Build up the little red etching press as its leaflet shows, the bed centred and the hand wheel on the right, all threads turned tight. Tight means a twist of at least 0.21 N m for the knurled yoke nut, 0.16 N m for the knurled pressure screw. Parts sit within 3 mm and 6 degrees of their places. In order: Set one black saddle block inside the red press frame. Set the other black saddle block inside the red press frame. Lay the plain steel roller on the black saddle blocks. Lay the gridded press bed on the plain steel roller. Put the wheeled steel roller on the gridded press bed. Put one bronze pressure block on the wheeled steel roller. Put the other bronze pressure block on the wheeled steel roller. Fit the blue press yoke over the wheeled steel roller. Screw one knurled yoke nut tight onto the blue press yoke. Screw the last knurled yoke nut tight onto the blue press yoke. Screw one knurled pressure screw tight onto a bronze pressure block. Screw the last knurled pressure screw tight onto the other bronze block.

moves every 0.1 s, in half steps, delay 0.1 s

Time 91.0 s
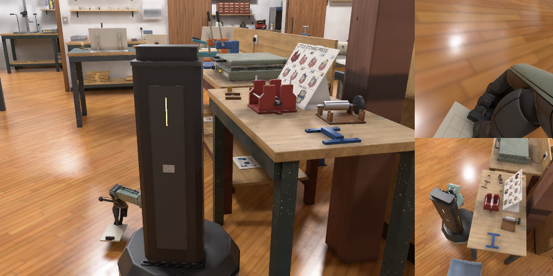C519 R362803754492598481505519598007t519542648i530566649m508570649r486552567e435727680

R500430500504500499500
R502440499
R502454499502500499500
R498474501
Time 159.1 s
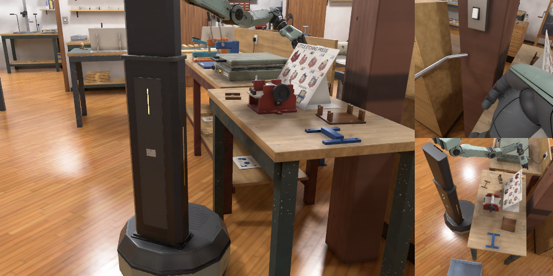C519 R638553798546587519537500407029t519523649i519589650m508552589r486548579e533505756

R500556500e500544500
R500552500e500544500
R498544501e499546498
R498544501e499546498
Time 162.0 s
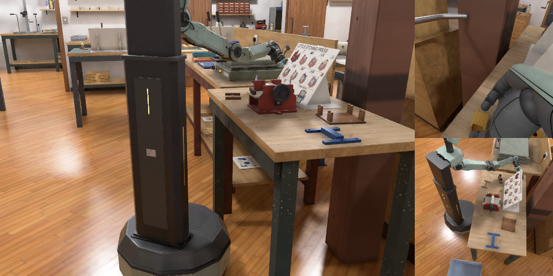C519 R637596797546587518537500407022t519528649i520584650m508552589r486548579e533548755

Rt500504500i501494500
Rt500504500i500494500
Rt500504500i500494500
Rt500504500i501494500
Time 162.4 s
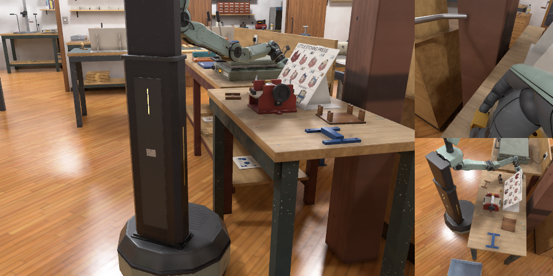C519 R637596797546587518537500407014t520532649i521577650m508553589r486548579e533548755

Rt500504500i500499500
Rt500504500
Rt500504499i501493498m500500499
Rt500509497i502486496m500500496r500500497
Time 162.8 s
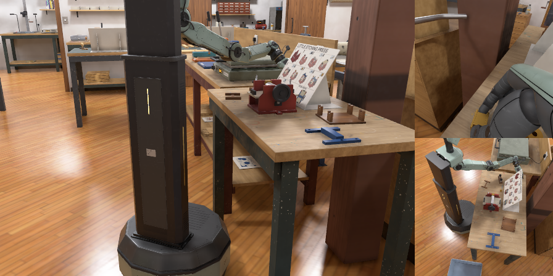C519 R637596797546587518537500407010t520535649i521575650m508553589r486548579e533548755

Rt501514496i503482495r500500496
Rm500500496
Rt502515496m500500496r500500497
R500500500t501511497i501490497m500500496r500500497
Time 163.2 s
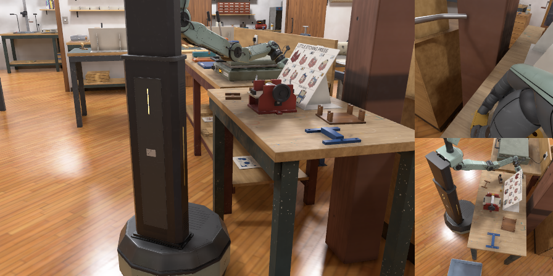C519 R637597797546587518537500407009t519535648i522572650m508553584r487548575e533548755

Rt501507498i501494498m500500496r500500497
Rm500500496r500501497
Rt501507499m500500496r500501497
R500496500m500501497r500501497
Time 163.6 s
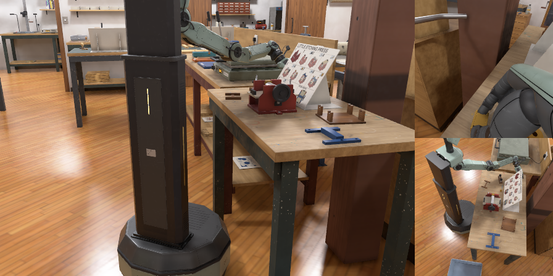C519 R637597797546587518537500407010t519534648i522573650m509553579r486549571e533548755

R500490500e497496497
R500478500r500502498e497484497
R499466498e499474498
R499456498e499470498
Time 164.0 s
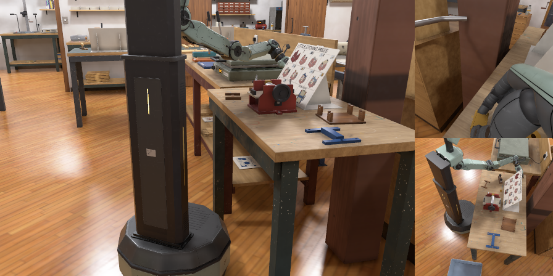C519 R637592797546587518537500407010t519534649i522573650m509554577r486551568e533545755

R499460498t502509498i501492498e499470498
R500468500i501491498m500500499e499468498
R500468500t502510497i501490497e499468498
R500464500t501511497e499468498
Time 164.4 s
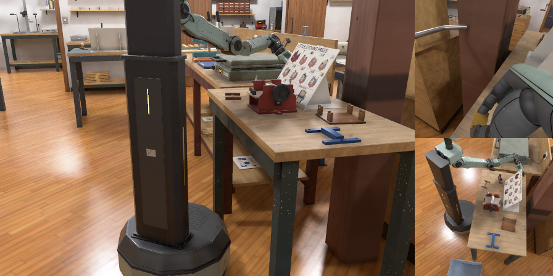C519 R637584797546587518537500407010t520535649i521573650m509554576r486551568e533538755

R500464500t502511497i502489496r500501499e499468498
R500468500t502512497i502488496e499470498
R500472500e496470498
R500470500t502513497e496468498
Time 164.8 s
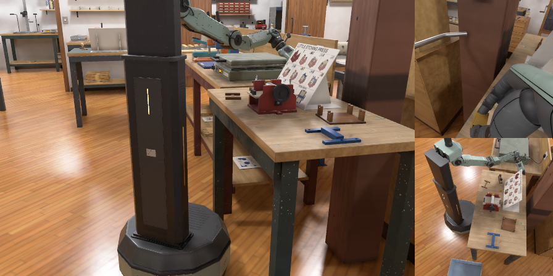C519 R637577797546587518537500407010t520535648i521572650m509554576r486552567e533531755

R498468501t502514496i502487496e499468498
R498468501t502515496e499470498
R500470500i502486496e496472498
R500470500e496472498
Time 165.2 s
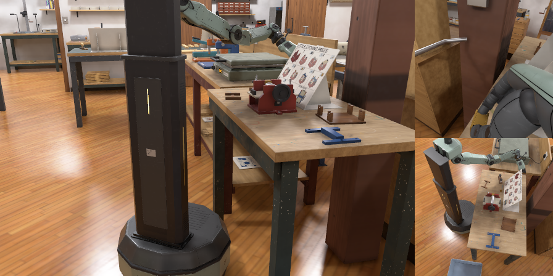C519 R637570797546587518537500407009t520535648i521573650m509554576r486552567e533525755

R500470500i502485495e496470498
R499468498e499470498
R499468498e499470498
R500468500e496468498
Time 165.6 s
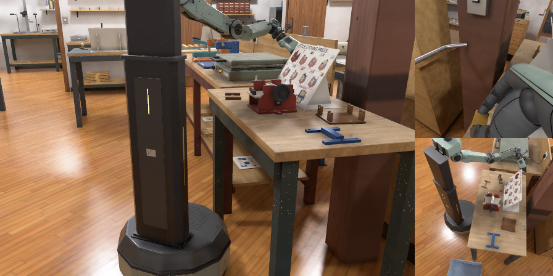C519 R637564797546587518537500407009t520535648i521572650m509554576r486552567e533518755

R500468500e499468498
R500466500e499468498
R500468500e496468498
R500466500e499468498
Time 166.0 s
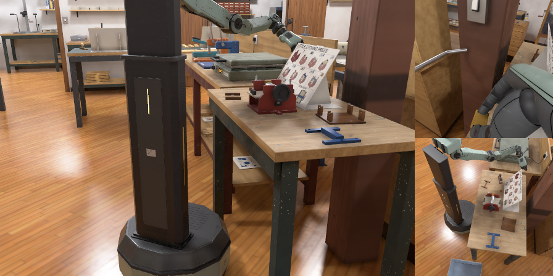C519 R637557797546587518537500407009t520535648i521572650m509554576r486552567e533511755

R500468500e496470498
R498470501e496470498
R498470501e496468498
R500468500e496468498
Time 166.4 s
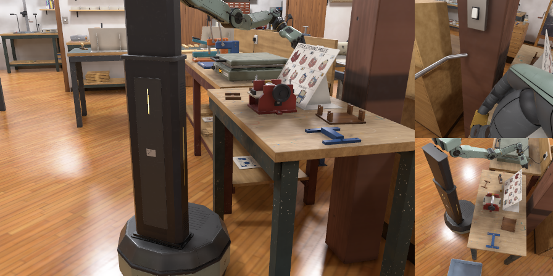C519 R637550797546587518537500407009t520535648i521572650m509554576r486552567e533504755

R499474498e499470498
R499484498e499474498
Re499486498
hold
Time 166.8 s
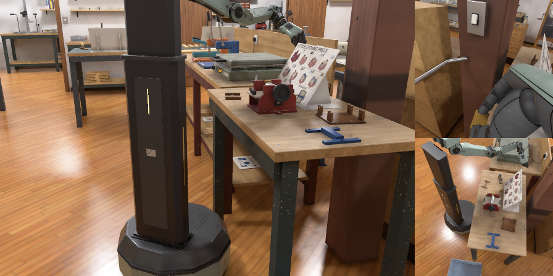C519 R637547797546587518537500407009t520535648i521572650m509554576r486552567e533499755

hold
hold
R500496500
R500488500502498499500
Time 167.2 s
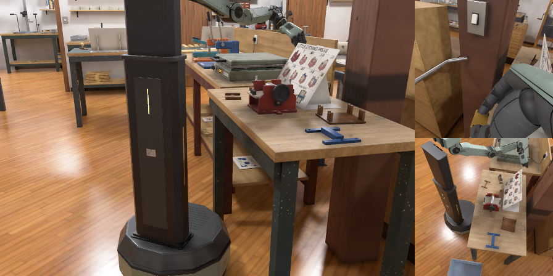C519 R637547797546587518537500407009t520535648i521572650m509554576r486552567e533499755

R499468498502496499500
R496450493500494500500
R493436485500490500500
R489430478500488500500
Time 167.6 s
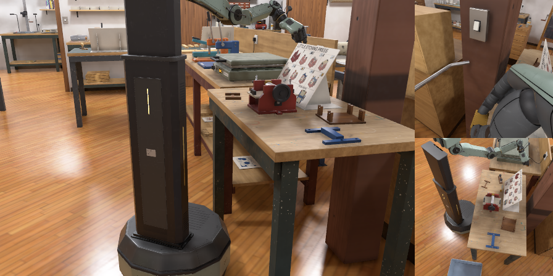C519 R636537796546586521542500409009t520535648i521572650m509554576r486552567e531504753

R487434469499488498500
R481450460499488498500
R476464452498488501500
R474468449498488501500
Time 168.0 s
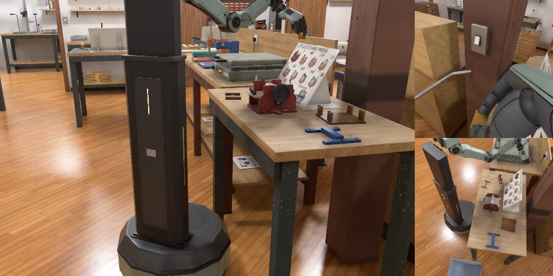C519 R632525788543587525551500414009t520535648i521572650m509554576r486552567e529513747

R472478440500486500500
R465494430500484500500
R461504422500484500500
R459512416500480500500
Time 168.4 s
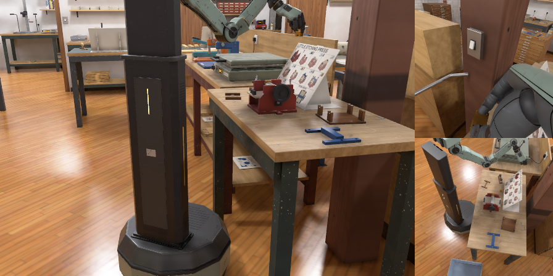C519 R625523773540586530560500420009t520535648i521572650m509554576r486552567e524526736

R455518409498478501500
R453524400498476501500
R449526393500472500500
R447526390500470500500
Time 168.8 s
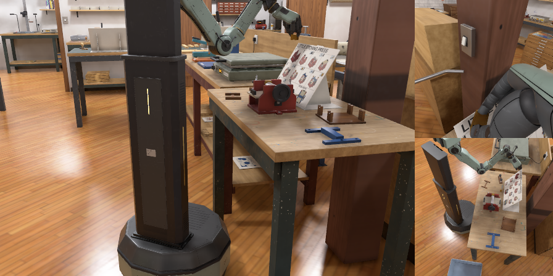C519 R614527752534586537575499433009t520535648i521572650m509554576r486552567e515541719

R447526390498470501500
R449526390498470501500
R454526392500470500500
R459526395500472500500
